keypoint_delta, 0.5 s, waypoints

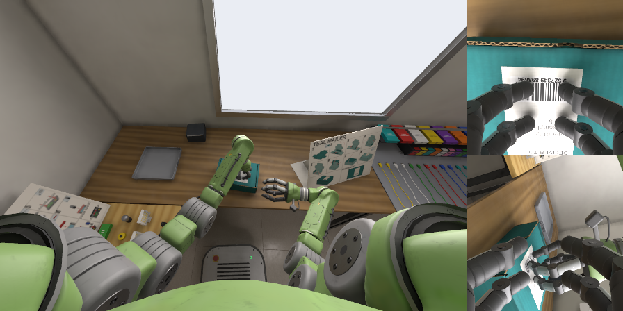R 147 685 289, -96 18 22, -12 -96 25, 30, tips 19 -23 147, 18 23 147, -18 23 147, -18 -23 147. L 37 743 399, 1 100 3, -98 0 18, 21, tips 18 19 146, 18 -18 146, -18 -17 146, -18 18 146. Base. Camera 832, 0 82 58, 100 0 0

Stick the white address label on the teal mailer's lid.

R502488513504528492497472506t500484500i500517500m500516500r500484500 L488479499465501503531501491t500520501i500479501m500478500r500522500 B500500500
